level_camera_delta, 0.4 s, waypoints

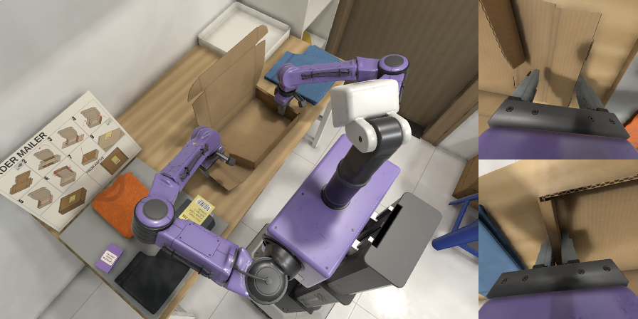R 173 1072 787, 1 100 2, -65 2 -76, 17. L -109 1052 514, 3 100 4, -64 5 -76, 72. Base. Camera 1867, -1 89 46, 100 1 0

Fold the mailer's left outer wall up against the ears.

R499510498498500501483 L524472529503500497498 B500500500
